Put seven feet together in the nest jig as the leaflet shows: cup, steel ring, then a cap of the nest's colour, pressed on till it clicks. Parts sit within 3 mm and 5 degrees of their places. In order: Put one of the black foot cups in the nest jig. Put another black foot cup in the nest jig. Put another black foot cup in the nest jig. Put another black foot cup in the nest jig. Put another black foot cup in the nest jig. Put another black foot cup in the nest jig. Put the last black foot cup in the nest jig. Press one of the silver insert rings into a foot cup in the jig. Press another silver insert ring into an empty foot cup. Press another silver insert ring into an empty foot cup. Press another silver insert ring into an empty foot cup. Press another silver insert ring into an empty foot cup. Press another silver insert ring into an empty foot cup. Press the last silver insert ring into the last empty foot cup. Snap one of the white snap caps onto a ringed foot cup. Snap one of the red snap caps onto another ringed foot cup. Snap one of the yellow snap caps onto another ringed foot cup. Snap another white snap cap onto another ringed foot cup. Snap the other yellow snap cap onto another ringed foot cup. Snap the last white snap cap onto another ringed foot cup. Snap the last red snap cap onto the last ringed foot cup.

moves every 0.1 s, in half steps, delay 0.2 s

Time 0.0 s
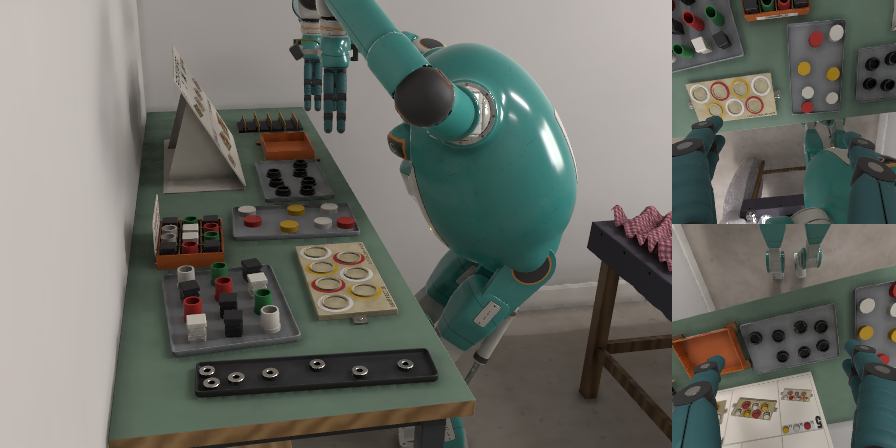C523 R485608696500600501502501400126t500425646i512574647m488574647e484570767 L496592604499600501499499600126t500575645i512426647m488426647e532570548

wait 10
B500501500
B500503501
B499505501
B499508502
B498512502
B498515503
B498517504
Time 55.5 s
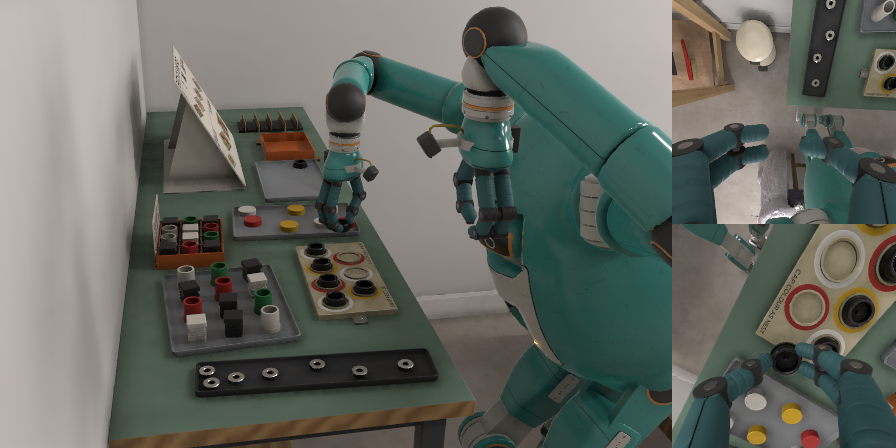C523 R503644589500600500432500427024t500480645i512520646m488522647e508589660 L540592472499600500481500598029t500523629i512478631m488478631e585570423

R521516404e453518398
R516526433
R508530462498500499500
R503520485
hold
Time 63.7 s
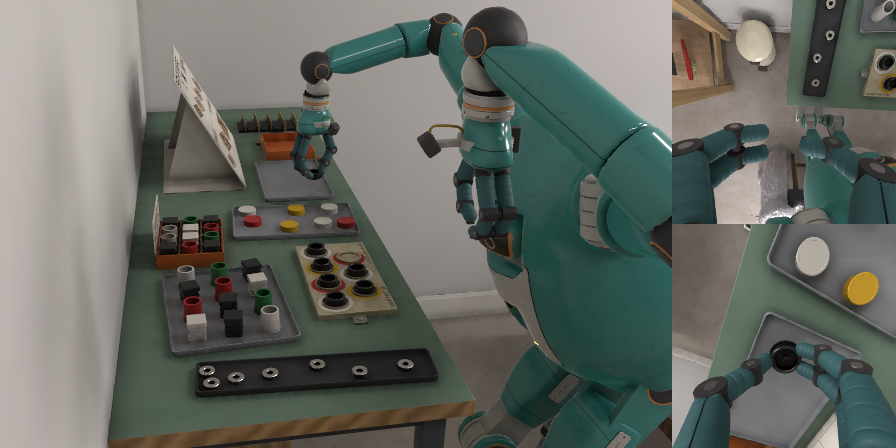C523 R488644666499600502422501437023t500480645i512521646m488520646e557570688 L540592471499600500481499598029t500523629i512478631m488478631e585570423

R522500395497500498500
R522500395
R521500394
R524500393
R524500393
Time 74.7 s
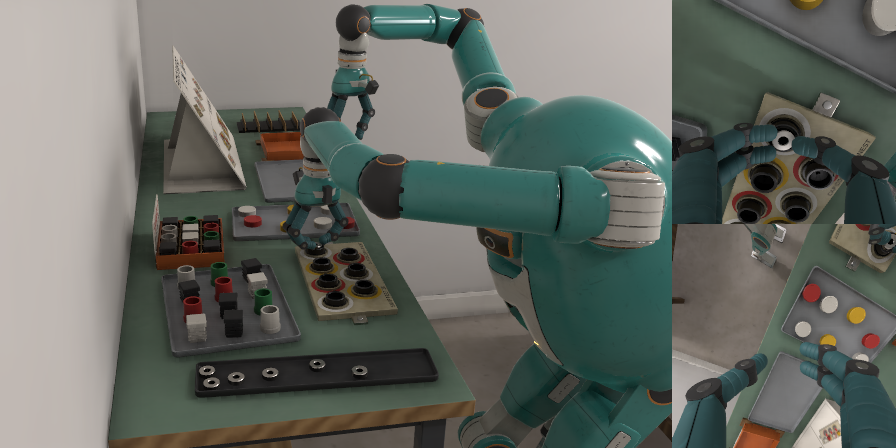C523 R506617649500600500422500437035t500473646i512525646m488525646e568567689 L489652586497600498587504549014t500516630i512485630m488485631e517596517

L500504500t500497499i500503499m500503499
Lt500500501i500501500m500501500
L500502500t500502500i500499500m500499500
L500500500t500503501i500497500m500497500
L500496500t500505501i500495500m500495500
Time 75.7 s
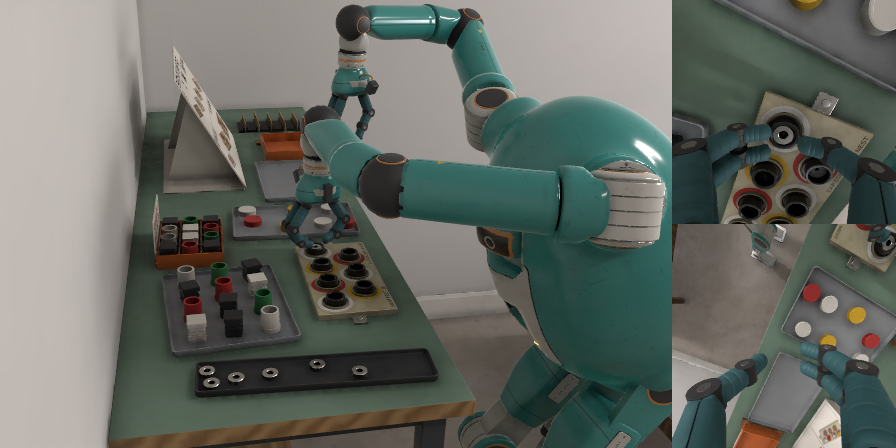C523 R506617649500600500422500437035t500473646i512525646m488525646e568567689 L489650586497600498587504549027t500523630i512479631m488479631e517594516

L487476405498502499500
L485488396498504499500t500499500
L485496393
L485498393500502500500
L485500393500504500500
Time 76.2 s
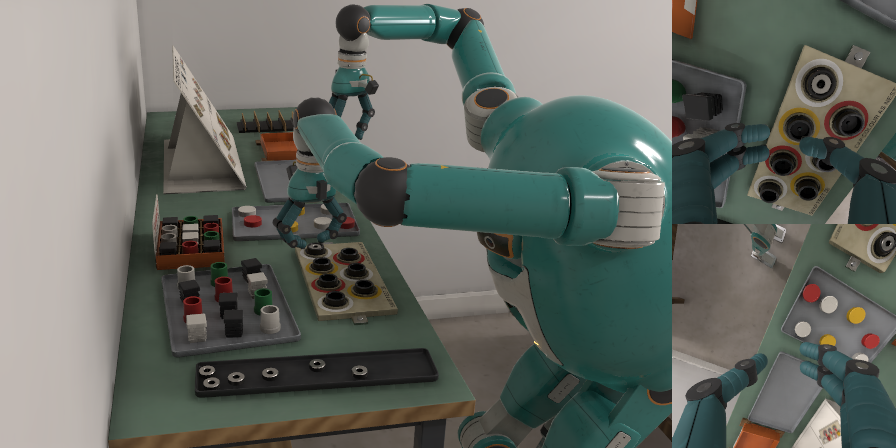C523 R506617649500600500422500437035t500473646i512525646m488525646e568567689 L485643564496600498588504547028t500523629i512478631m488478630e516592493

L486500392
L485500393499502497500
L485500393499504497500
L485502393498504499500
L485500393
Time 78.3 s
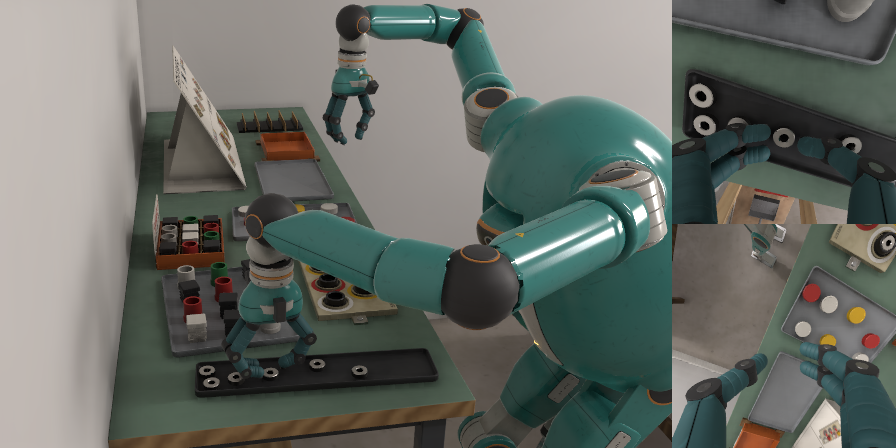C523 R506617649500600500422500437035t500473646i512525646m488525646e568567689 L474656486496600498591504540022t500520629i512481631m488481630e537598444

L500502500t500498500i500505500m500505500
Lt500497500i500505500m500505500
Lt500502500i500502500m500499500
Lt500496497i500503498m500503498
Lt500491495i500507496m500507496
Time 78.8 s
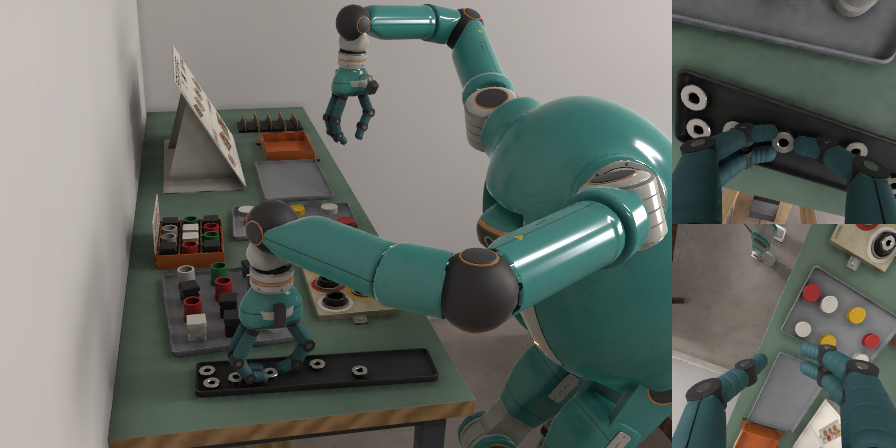C523 R506617649500600500422500437035t500473646i512525646m488525646e568567689 L474658486496600498591504540015t500518630i512486631m488485631e537599444

L500498500t500491495
L500496500
L501482503t500491496i500508496m500508497
L503464507
L505446528m500508496
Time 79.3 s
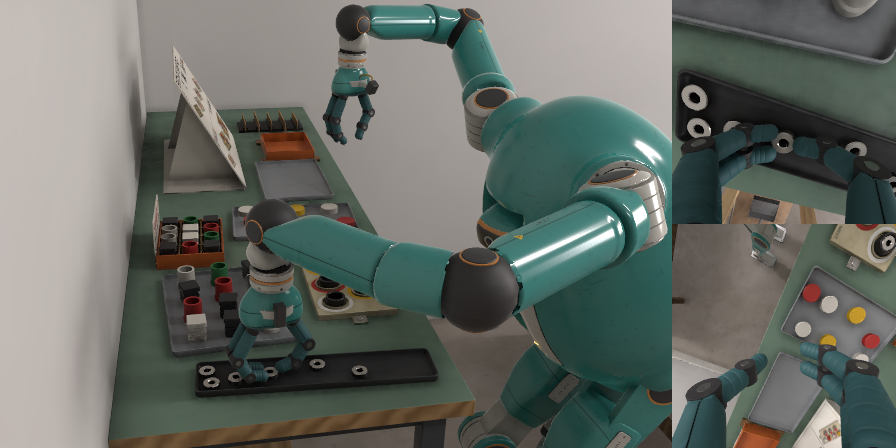C523 R506617649500600500422500437035t500473646i512525646m488525646e568567689 L474656486496600498591504540014t500517629i512486631m488485631e537598444

L509440552
L514452577
L520470593
L521486601
L520494603
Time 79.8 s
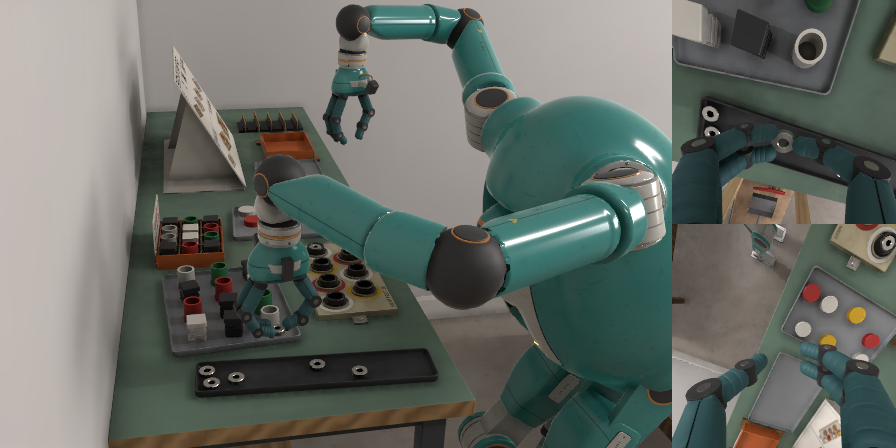C523 R506617649500600500422500437035t500473646i512525646m488525646e568567689 L477644502496600498591504540014t500517629i512486631m488485631e532593450

L520498603
L520500603
L520500603e468494565
L521502601
L523500602
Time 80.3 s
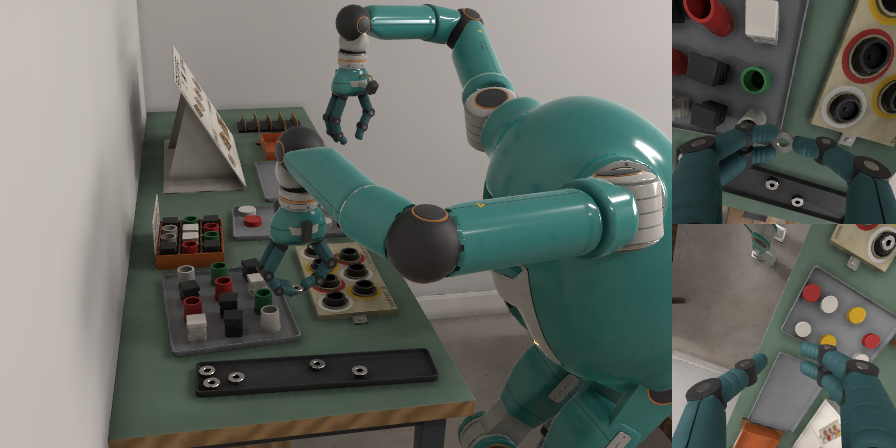C523 R506617649500600500422500437035t500473646i512525646m488525646e568567689 L483643529497600498591504540014t500517629i512486631m488485631e522593466

L522500604
L520502603
L521506601
L520516595
L517526586
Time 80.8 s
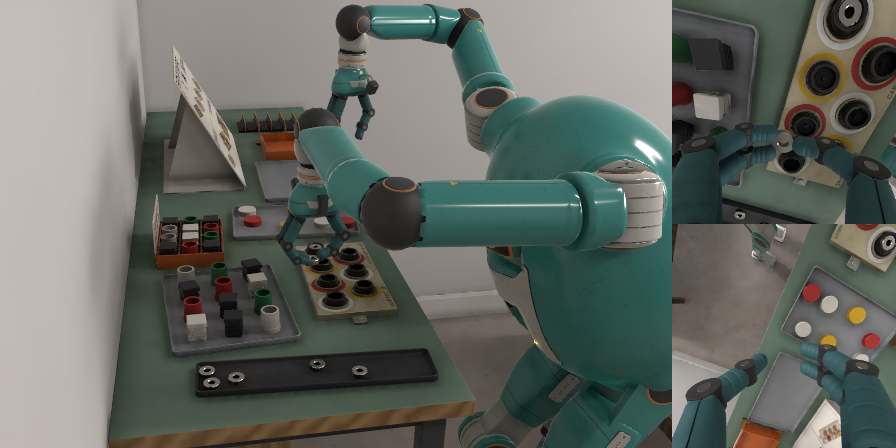C523 R506617649500600500422500437035t500473646i512525646m488525646e568566689 L489644557497600498591504540014t500517629i512486631m488485631e516593488

L510532557
L505532528
L503522507502500501500t500492496m500509495
hold
hold
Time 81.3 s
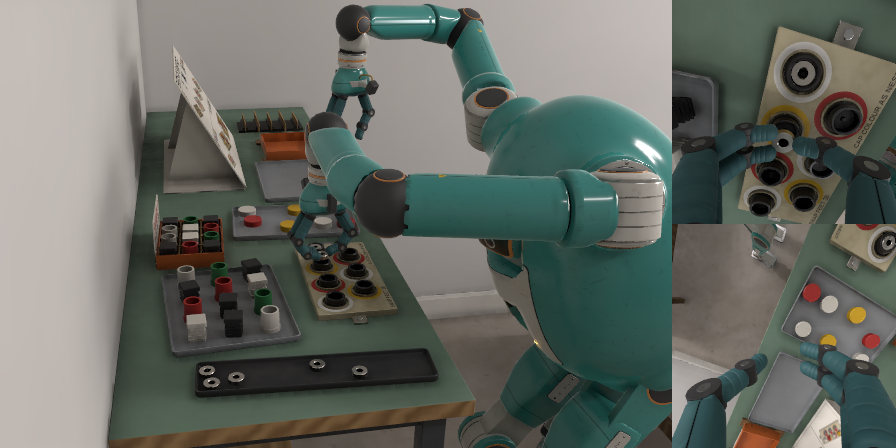C523 R506617649500600500422500437035t500473646i512525646m488525646e568566689 L492651570497600498591504540014t500517629i512486631m488485631e515596499

hold
L499500502t500493497i500507496m500508496
L497502501t500494497i500506496m500507496
L499506502t500495498i500506497
L500510500m500506497
Lt500496498i500505497
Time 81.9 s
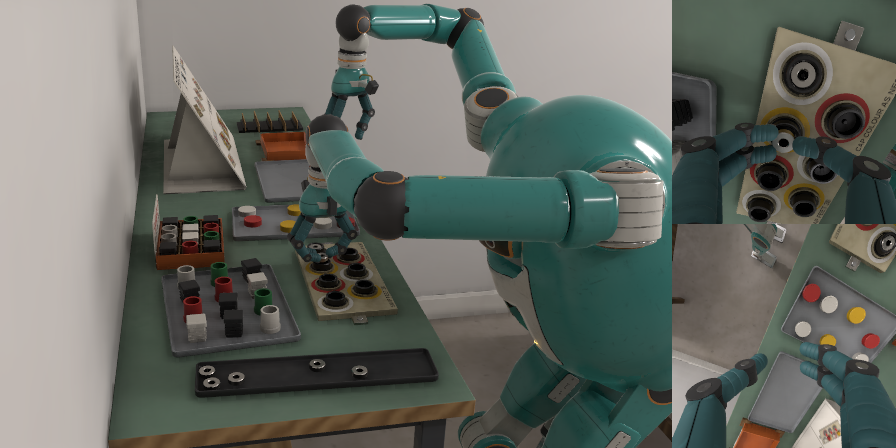C523 R506617649500600500422500437035t500473646i512525646m488525646e568566689 L492652570496600498592504540014t500517629i512486631m488485631e515597499

L500502500
Lm500505497
hold
Lt500497499i500503498m500504498
Lt500499499i500501499m500501499
L500502500t500501500i500499500m500499500
Lt500502500i500498500m500498500
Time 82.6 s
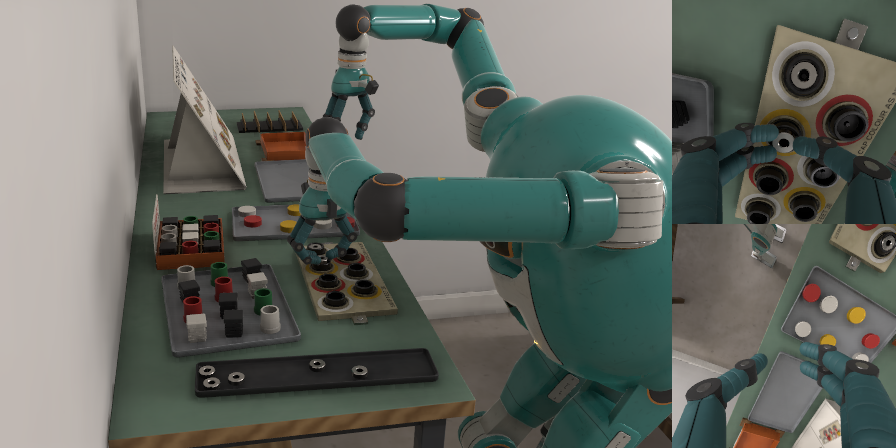C523 R506617649500600500422500437035t500473646i512525646m488525646e568566689 L492653570497600498592504540014t500517629i512486631m488486631e515597499

L500498500t500504500i500496500m500496500
L500496500t500504500i500496500m500496500
L500492500i500496500
L499482494t500500501
L496470485
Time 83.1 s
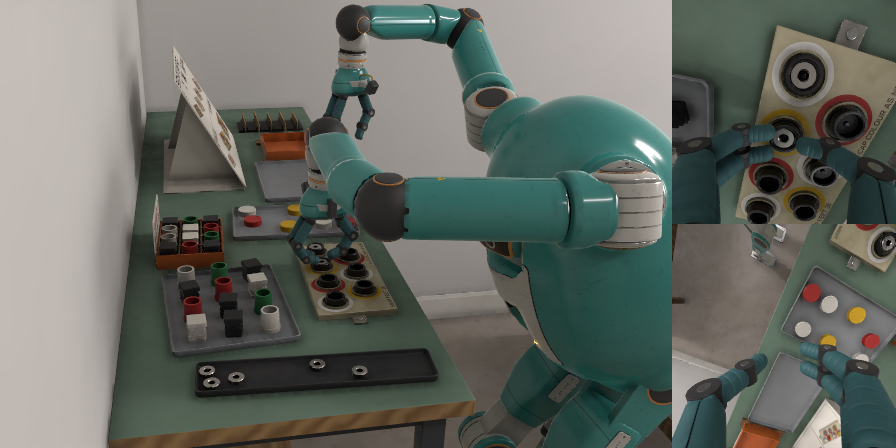C523 R506617649500600500422500437035t500473646i512525646m488525646e568566689 L492652570497600498592504540022t500521629i512482631m488481631e515597500

L485464458t500499500
L474464427
L470476405
L467488398
L465496397
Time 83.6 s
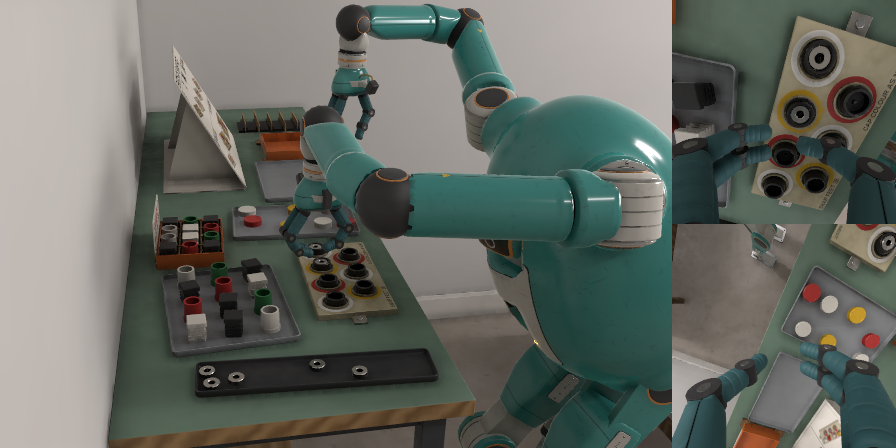C523 R506617649500600500422500437035t500473646i512525646m488525646e568566689 L488644559496600498592504540023t500521629i512480631m488481631e516593487

L465498395
L465500395
L466500396
L465500397
L464500396
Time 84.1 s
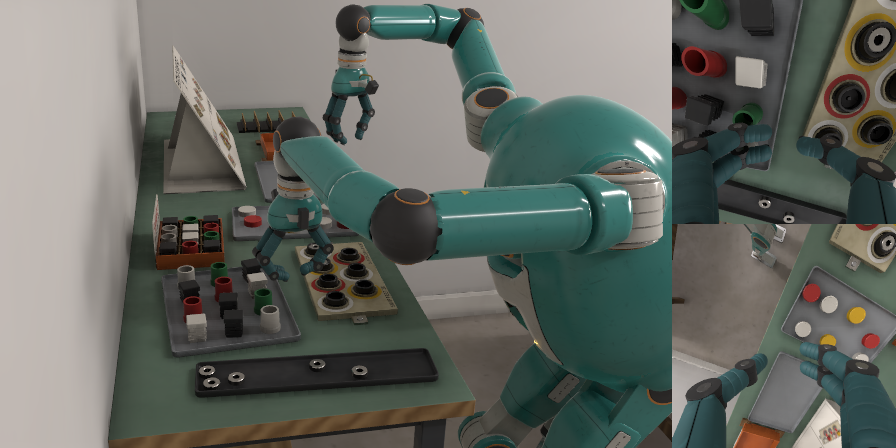C523 R506617649500600500422500437035t500473646i512525646m488525646e569566689 L478643531496600499592504540023t500521629i512480631m488481631e522593467

L465500395
L466500396
L465506397
L464514399
L469530407
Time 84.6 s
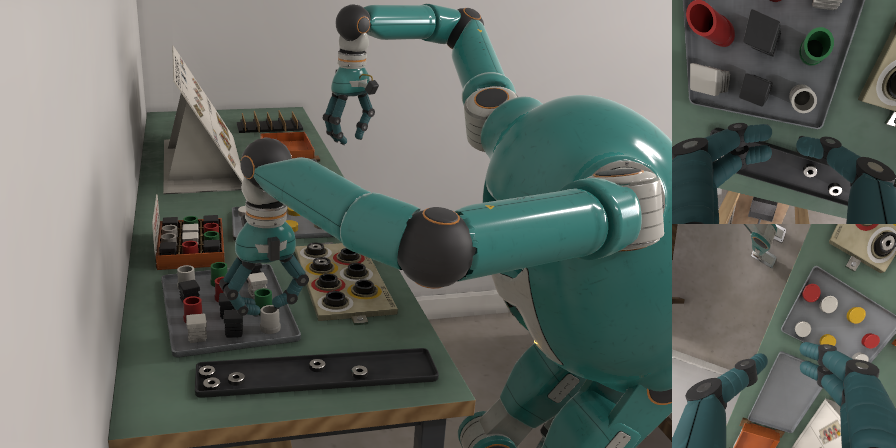C523 R506617649500600500422500437035t500473646i512525646m488525646e569566689 L469643503496600498592504540023t500521629i512480631m488481631e528593455

L476546421
L485550454
L493542481
L498524496
L500510500
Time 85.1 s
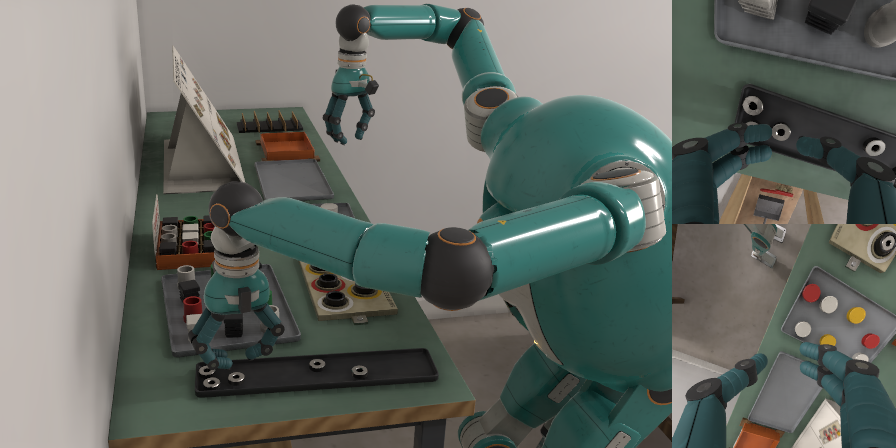C523 R506617649500600500422500437035t500473646i512525646m488525646e568566689 L462653484496600498592504540023t500521629i512480631m488481631e531598451

hold
hold
L500512500t500496500i500505500m500505500
L502520501t500495500
Li500505500m500505500
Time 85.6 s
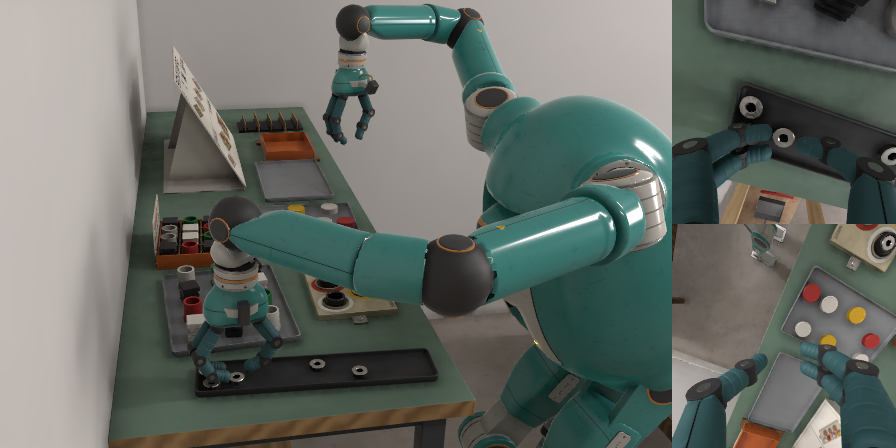C523 R506617649500600500422500437035t500473646i512525646m488525646e568566689 L462655483496600498592504540023t500521629i512481631m488481631e531599451

L500502500t500497500i500506500
Lt500502500i500506500m500500499
Lt500497498i500504498m500504498
Lt500492495i500506495m500508496
Lt500489494i500507495m500509496
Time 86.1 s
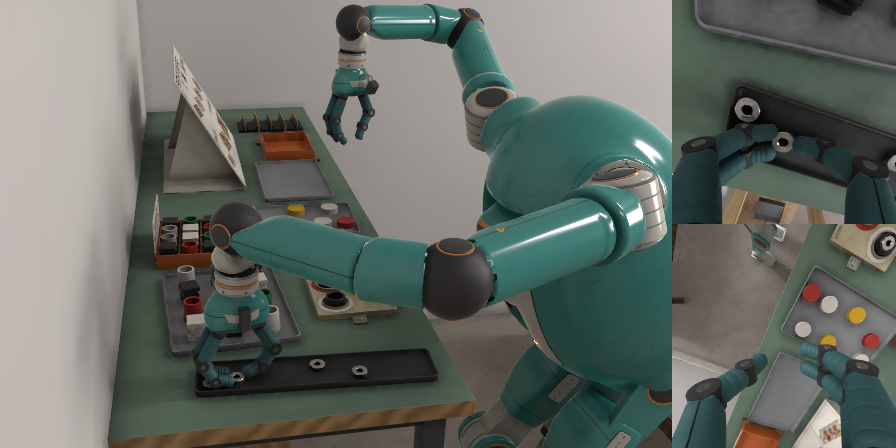C523 R506617649500600500422500437035t500473646i512525646m488525646e568566689 L462657484496600498591505540015t500518630i512487632m488485631e531599451

L500500500t500492496i500506496m500507497
L500496500
L500480500
L503462507
L513446528
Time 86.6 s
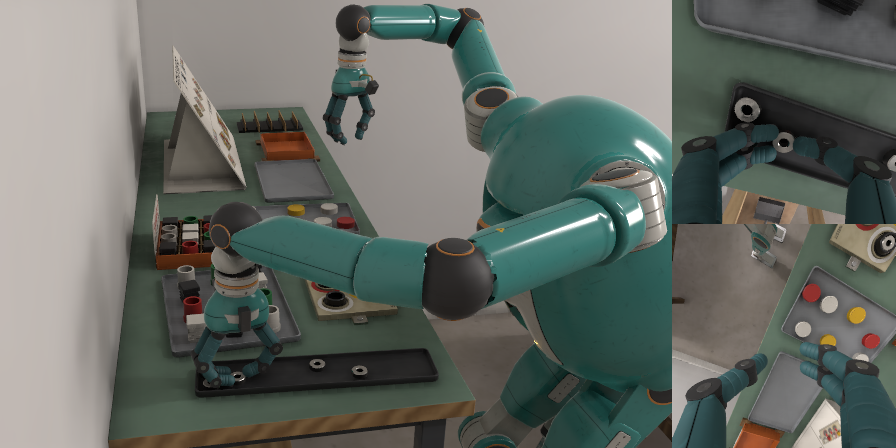C523 R506617649500600500422500437035t500473646i512525646m488525646e568567689 L462657484496600498592504540014t500517629i512487631m488485631e531599451

L523438552
L535450574500498500500
L541470590
L544488597501498498500
L544496599501498498500
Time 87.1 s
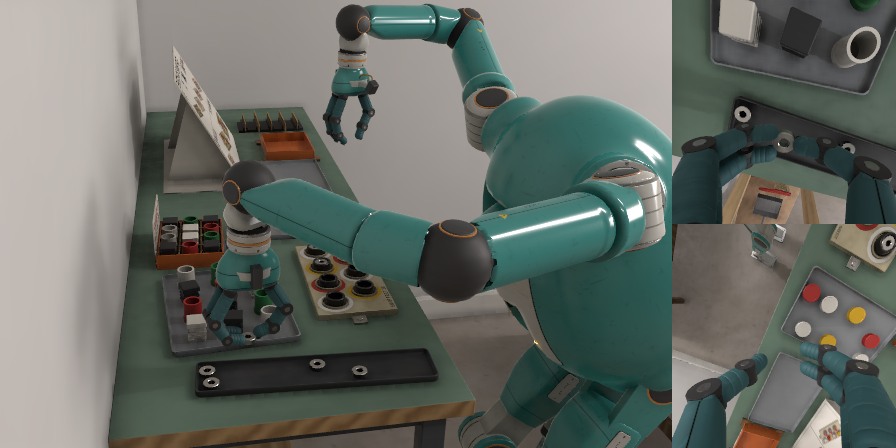C523 R506617649500600500422500437035t500473646i512525646m488525646e568566689 L468644496496600498591505541014t500517629i512487631m488485631e530593453

L544500599500498500500
L544500599500498500500
L545500598
L547502599500498500500
L547502599500498500500
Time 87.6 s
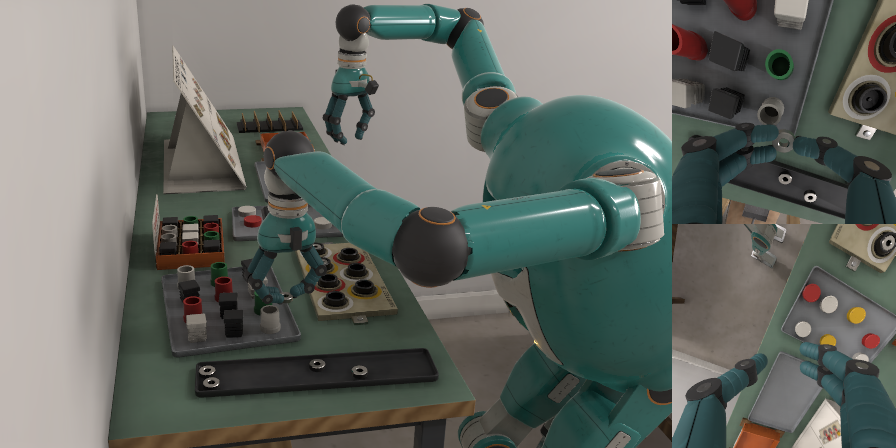C523 R506617649500600500422500437035t500473646i512525646m488525646e568566689 L480643523496600498590505542014t500517629i512487631m488485631e524593463

L544504597501498498500e475496563
L541514593501498498500
L538524583500498500500
L525532556
L513534528
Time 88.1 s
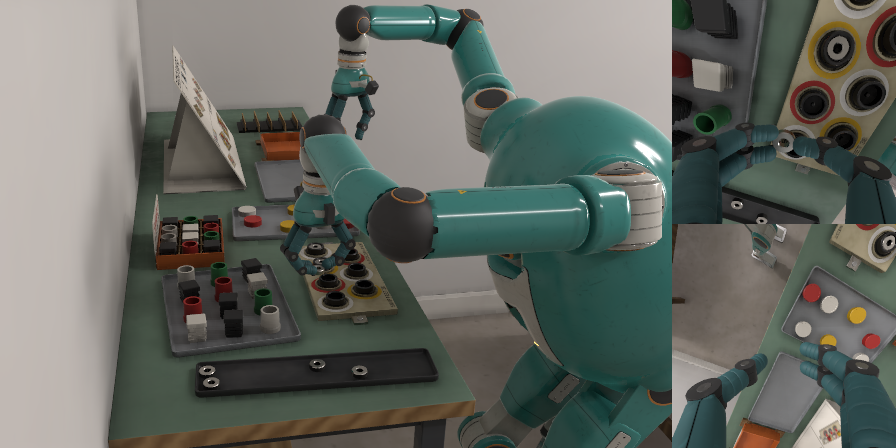C523 R506617649500600500422500437035t500473646i512525646m488525646e568567689 L492645548496600498590504544014t500517629i512487631m488485631e517594480

L503524509
hold
L500500500
hold
hold
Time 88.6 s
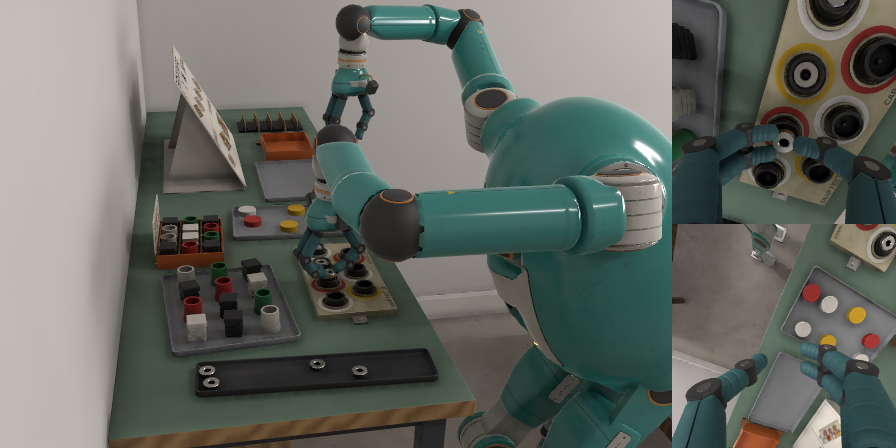C523 R506617649500600500422500437035t500473646i512525646m488525646e568567689 L495651554496600498590504544014t500517629i512487631m488485631e517597483

L500502500t500494497i500505497m500506497
L500504500t500495497i500504497
L500508500m500505497
L500510500t500496498i500503498
hold
Lm500504498
hold
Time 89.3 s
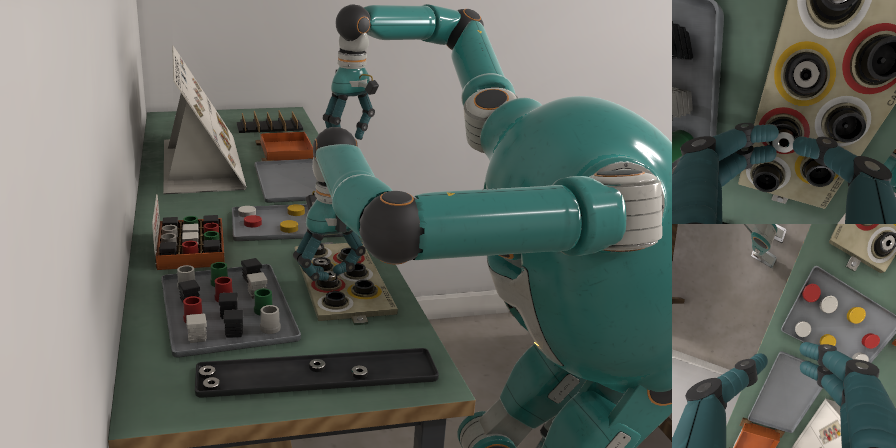C523 R506617649500600500422500437035t500473646i512525646m488525646e568567689 L495653554496600498590504544014t500517629i512486631m488485631e517598483

hold
Lt500498499i500501499m500502499
L500502500t500501500i500501500m500501500
L500500500t500502500i500499500m500498500
L500498500t500503500i500497500m500497500
L500496500t500504500i500495500m500495500
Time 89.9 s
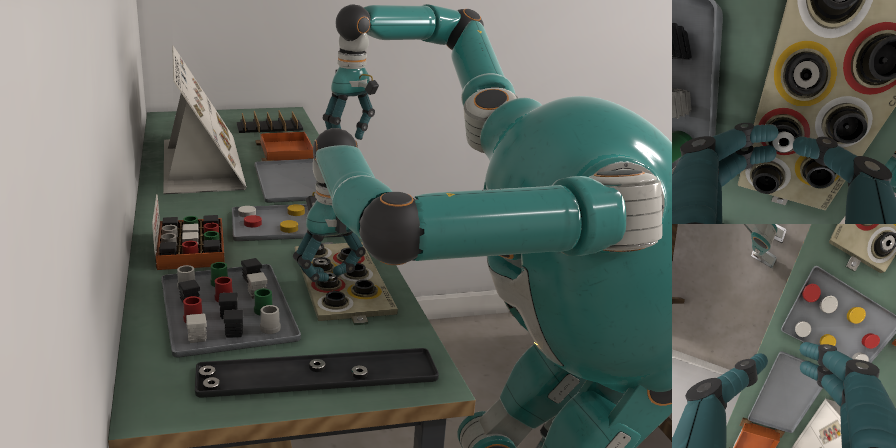C523 R506617649500600500422500437035t500473646i512525646m488525646e568567689 L495653554496600498590504544014t500517629i512486631m488485631e517598483

L498492499t500504500i500492500m500494500
L498484496i500494500
L492474490
L482466466500498500500
L468464440
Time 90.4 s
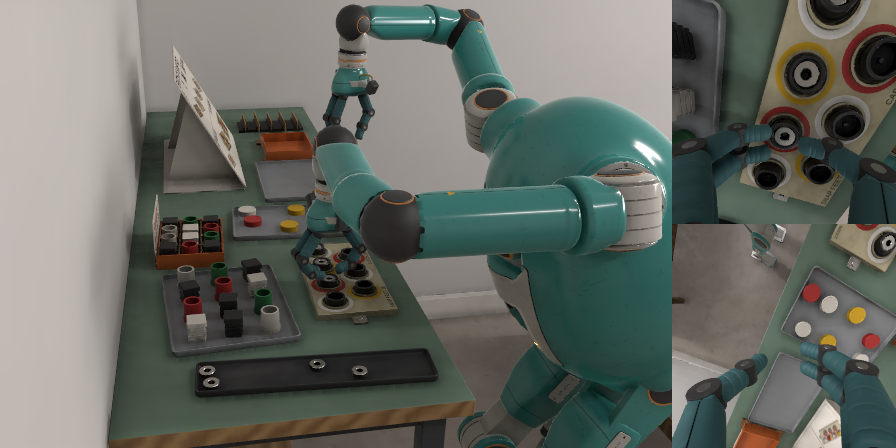C523 R506617649500600500422500437035t500473646i512525646m488525646e568567689 L495650553496600498590504544027t500523629i512479631m488479631e517596482

L457474421
L452484413
L450494409501498498500
L450498409
L450502409500498500500
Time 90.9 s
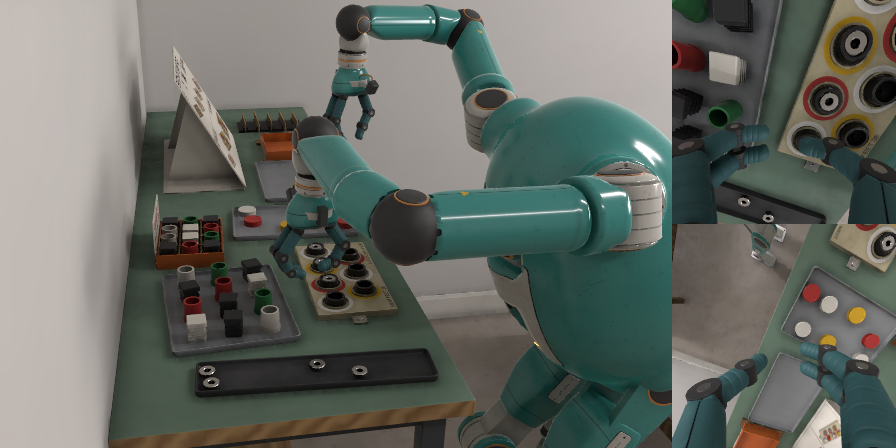C523 R506617649500600500422500437035t500473646i512525646m488525646e568567689 L485643535496600498589504545028t500523629i512478631m488478631e521593468

L449500411
L449500411500498500500
L451500412
L450500409499498502500
L450502409499498502500
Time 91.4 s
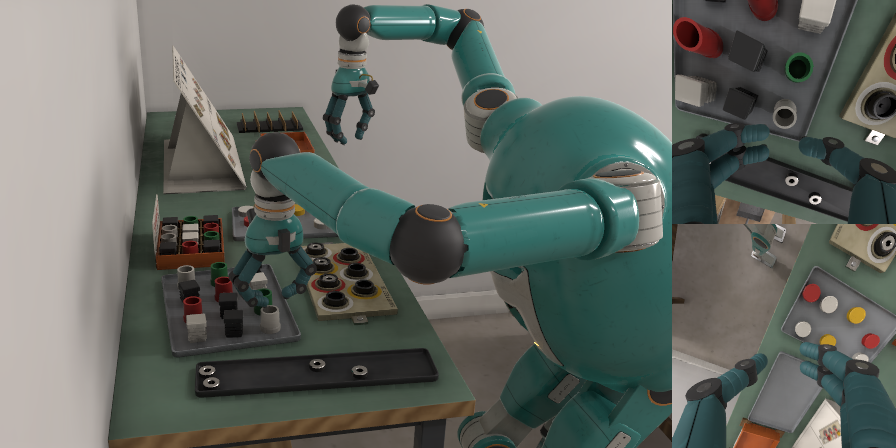C523 R506617649500600500422500437035t500473646i512525646m488525646e568567689 L471643511497600499588503547028t500523629i512478631m488478631e526593459

L450508409
L452516413500498500500
L457532423
L465546438499498502500
L480548462
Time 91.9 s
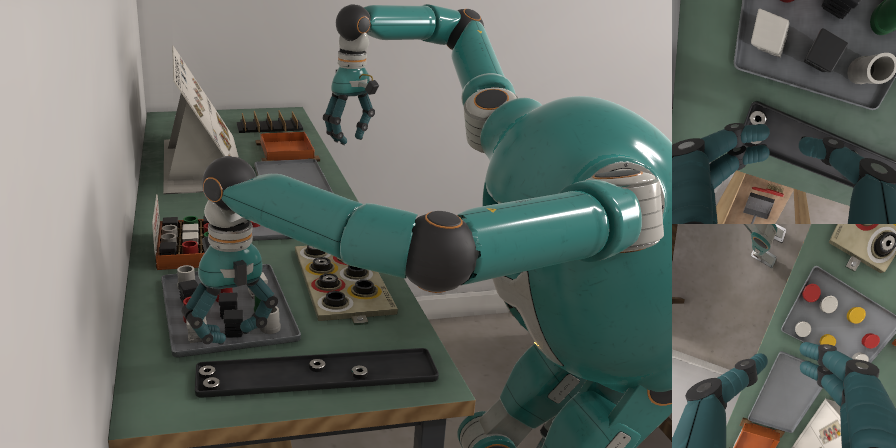C523 R506617649500600500422500437035t500473646i512525646m488525646e568567689 L458646487497600499587503548028t500523629i512478631m488478631e527594457

L491540484
L497522498
L499508502
hold
hold
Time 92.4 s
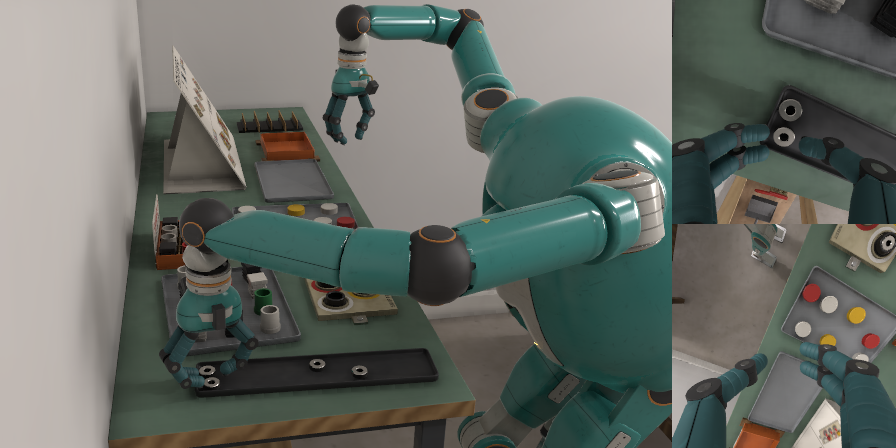C523 R506617649500600500422500437035t500473646i512525646m488525646e568567689 L453655480496600498587504549028t500523629i512478631m488478631e527598457

L491496492497500505500
L482492488494500508500
L478494486495500511500
L479500488495500511500
L487508491496500507500
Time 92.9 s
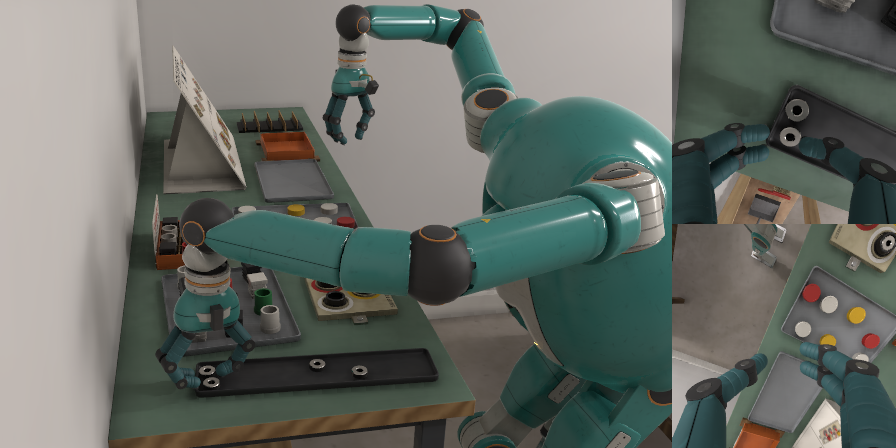C523 R506617649500600500422500437035t500473646i512525646m488525646e568567689 L451654478492600496587509549028t500523629i512478631m488478631e527598457

L497512498498500503500
L508510503
L517504507
L527502513t500501501
L535502519
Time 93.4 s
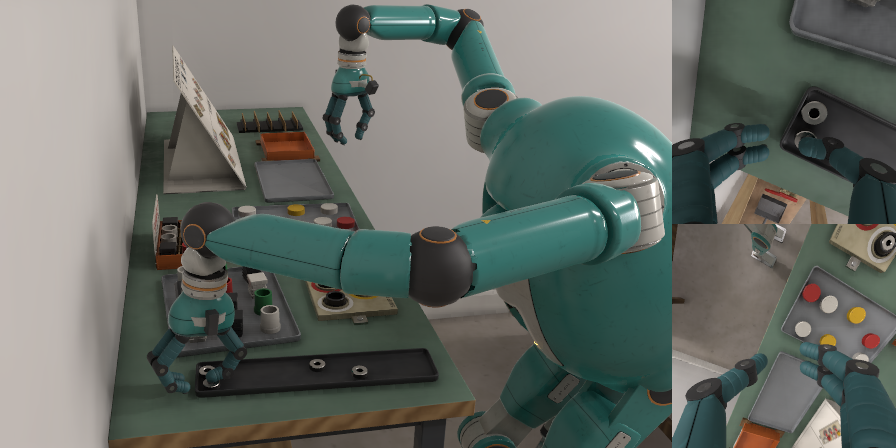C523 R506617649500600500422500437035t500473646i512525646m488525646e568567689 L450656477488599493586514548027t500522628i512478631m488478631e528598455

L538502518
L532502517t500502502
L518496509
L509490504501500498500t500502502
L510492507503500495500
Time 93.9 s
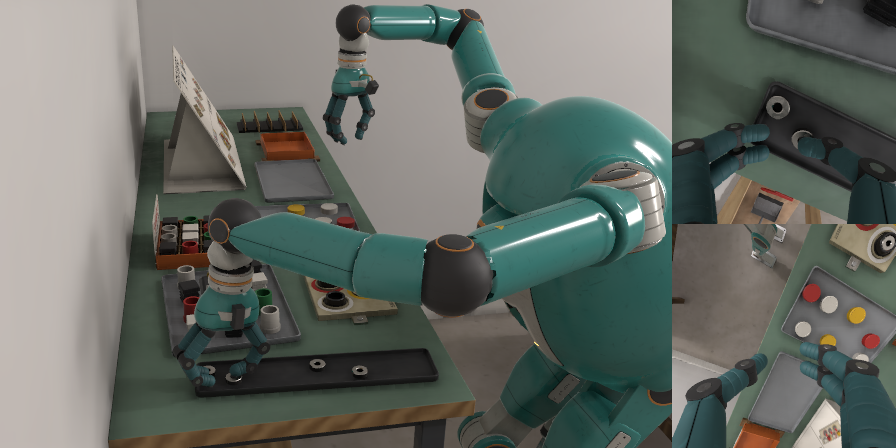C523 R506617649500600500422500437035t500473646i512525646m488525646e568567689 L458656482488599493586514548027t500522629i512478631m488478631e531598450

L517496511506500492500
L520502513506500487500t500499499
L521504512506500487500
hold
L504500501
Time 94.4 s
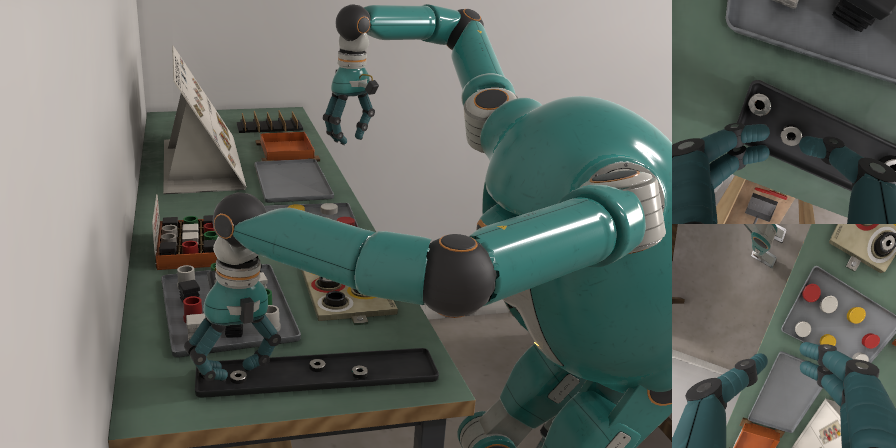C523 R506617649500600500422500437035t500473646i512525646m488525646e568567689 L462655484495600497587506549028t500523630i512478631m488478631e531598450

hold
hold
L497514501t500496500i500504500m500504500
L496526499t500495500i500505500m500505500
Li500505500m500505500
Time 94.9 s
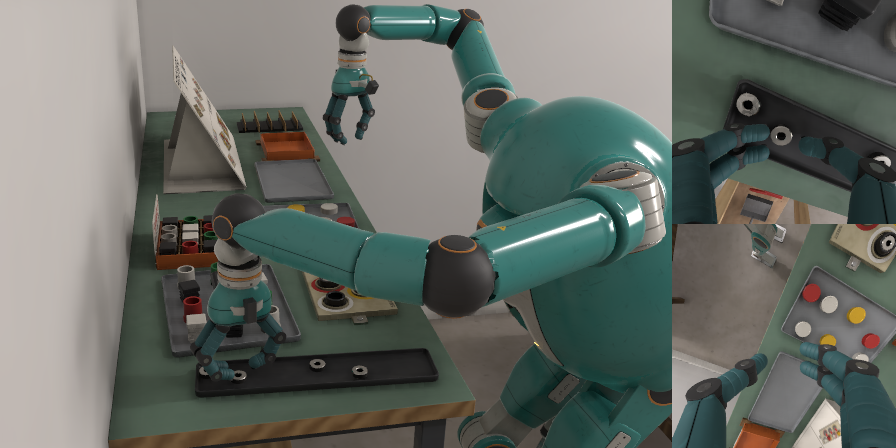C523 R506617649500600500422500437035t500473646i512525646m488525646e568567689 L463656485496600498587504549026t500522629i512479631m488479631e531599450

L498502499t500497500i500505500m500505500
L500498500i500505500m500505500
L500498500t500503500i500505500m500500499
Lt500499499i500502499m500502499
Lt500493496i500504497m500505497
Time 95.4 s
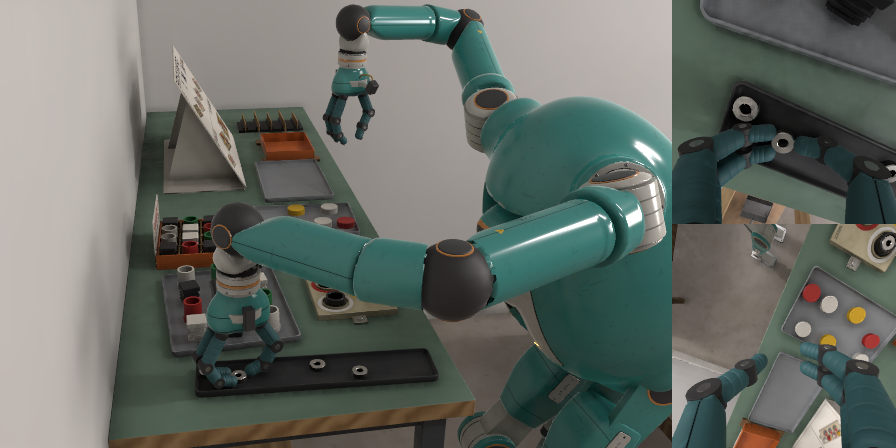C523 R506617649500600500422500437035t500473646i512525646m488525646e568567689 L463658484497600498587504549017t500519630i512486631m488485631e531600450

L500498500t500488494i500506496m500509496
L500494500t500492496i500505497m500507497
L502480501t500491496i500507497m500509496
L503464507
L515448524i500507496
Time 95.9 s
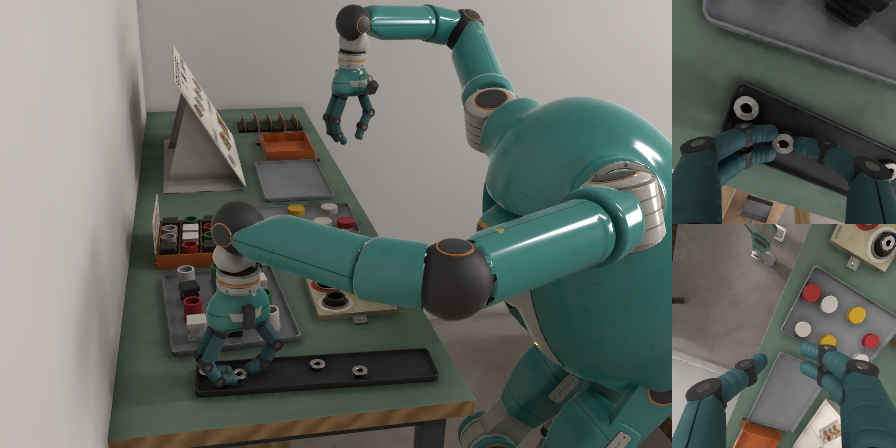C523 R506617649500600500422500437035t500473646i512525646m488525646e568567689 L463656485496600498587504549015t500517629i512486631m488485631e531599450

L530442544t500491495
L543450565i500508496m500510495
L552470581t500490495
L556486588
L558496589
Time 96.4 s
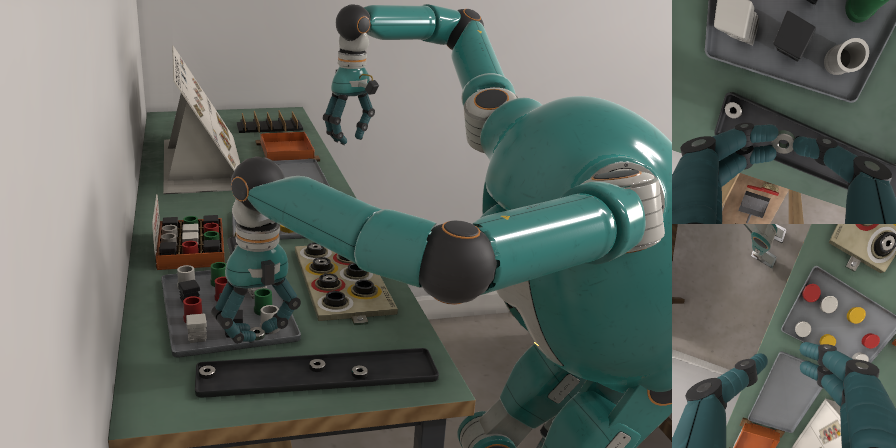C523 R506617649500600500422500437035t500473646i512525646m488525646e568567689 L472644498496600498587504549014t500517629i512486631m488485631e531593451

L558500589t500490494e484494523
L558500589t500489494i500509495m500511494
L556502588
L558506587
L555516583
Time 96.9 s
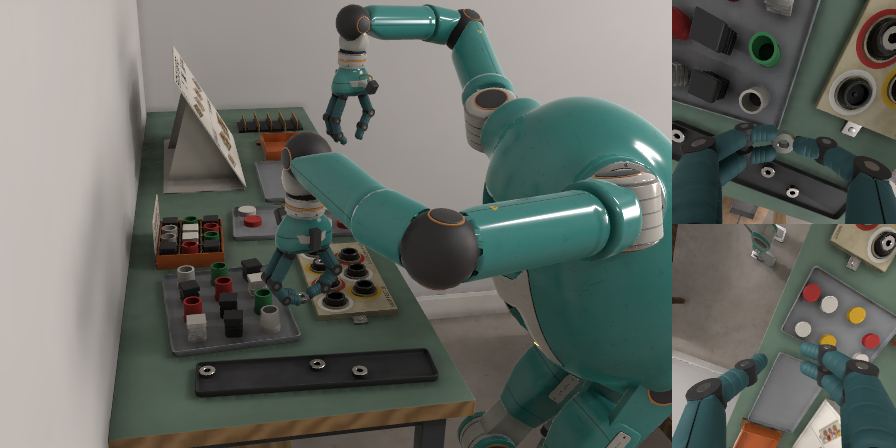C523 R506617649500600500422500437035t500473646i512525646m488525646e568567689 L487643522496600498587504549014t500517629i512486631m488485631e526592458

L546526574m500512494
L532532550t500488493
L516532523
L506522506
L501508503
